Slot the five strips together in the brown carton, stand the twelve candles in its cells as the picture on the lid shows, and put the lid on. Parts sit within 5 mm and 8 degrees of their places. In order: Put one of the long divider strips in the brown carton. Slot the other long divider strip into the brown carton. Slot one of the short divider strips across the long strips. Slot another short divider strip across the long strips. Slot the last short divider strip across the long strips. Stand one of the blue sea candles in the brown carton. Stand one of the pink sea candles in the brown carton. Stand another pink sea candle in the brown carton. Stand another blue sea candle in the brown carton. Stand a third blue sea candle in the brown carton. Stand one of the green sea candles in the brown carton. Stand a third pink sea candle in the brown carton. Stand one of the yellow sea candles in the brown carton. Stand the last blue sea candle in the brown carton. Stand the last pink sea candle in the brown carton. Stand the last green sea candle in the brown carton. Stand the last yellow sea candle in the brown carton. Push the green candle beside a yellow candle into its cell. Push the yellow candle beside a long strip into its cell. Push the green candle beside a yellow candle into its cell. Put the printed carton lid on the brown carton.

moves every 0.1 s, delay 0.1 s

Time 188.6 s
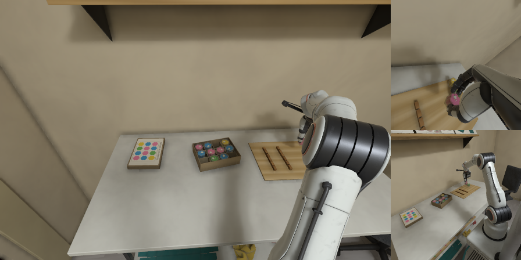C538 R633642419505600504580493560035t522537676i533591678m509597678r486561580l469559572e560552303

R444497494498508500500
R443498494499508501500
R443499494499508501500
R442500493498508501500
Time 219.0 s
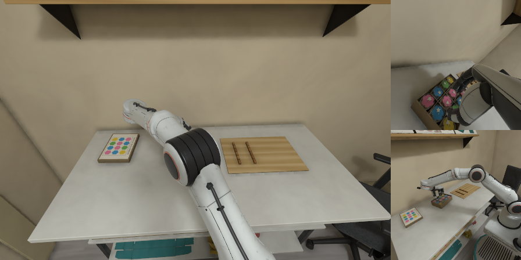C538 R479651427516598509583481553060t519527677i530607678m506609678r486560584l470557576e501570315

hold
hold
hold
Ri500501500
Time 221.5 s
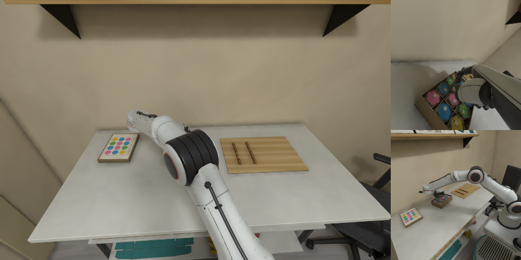C538 R480663428516598510582481554000t547611635i541656672m508557591r486553584l469553577e500574317

R501508499
R501504499500500500500
hold
Ri500498501
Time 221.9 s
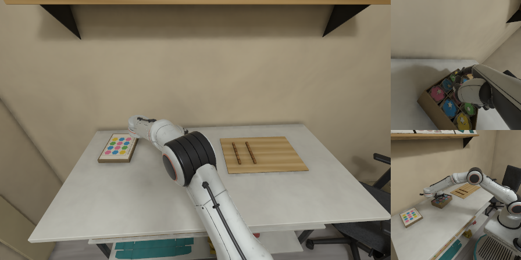C538 R480666428517598512582479553000t547611635i541658672m508557591r486553584l469553577e499574318

hold
Ri500497501
R502501499i501497501
R502500499i501497501
Ri501497501
R501500499
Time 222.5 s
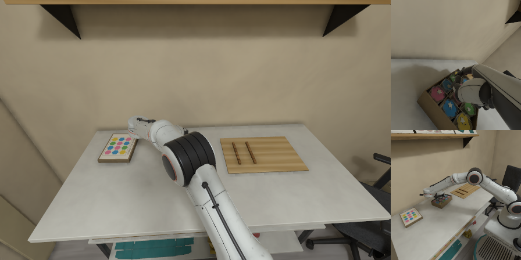C538 R480666428517598512582479553000t547611635i541657672m508557591r486553584l469553577e499574318

Ri500497501
hold
hold
R499500498i500497502
R497500497
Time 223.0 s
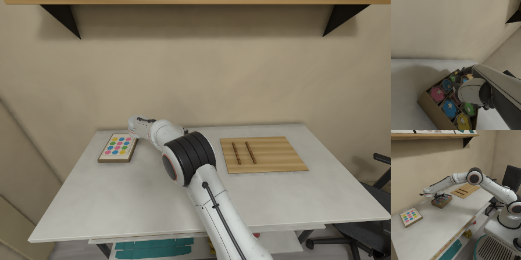C538 R480666428517598512582479553000t547611635i541656672m508557591r486553584l469553577e499574318

R496501497
R496501497i501496501
R497500497i501496501
hold
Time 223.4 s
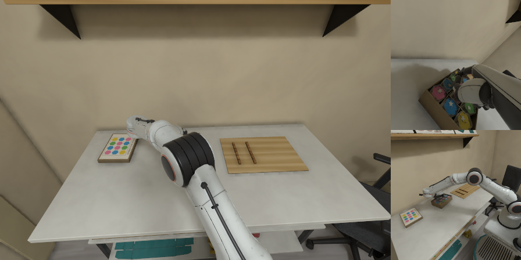C538 R478666427517598512582479553000t547611635i541658672m508557591r486553584l469553577e498575318

Ri500495502
Ri500494502
hold
R500499498
R500496498i499494502
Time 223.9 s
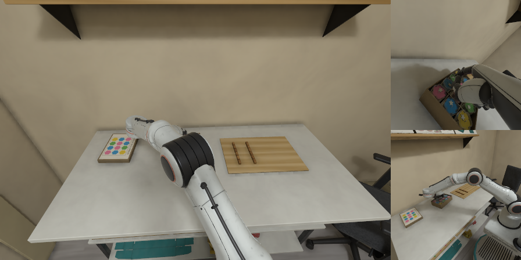C538 R478666427517598512582479553000t547611635i542657672m508557591r486553584l469553577e498575317

R500489499
R501481499
R501470499i500502500
R501462499i500504499
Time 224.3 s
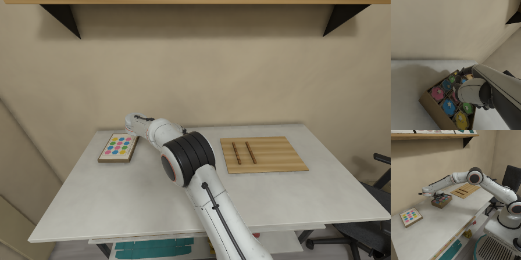C538 R478661427516598511582480553000t547611635i541651674m508557591r486553584l469553577e500572316

R501462499
R501471499i500502499
R501483500
hold
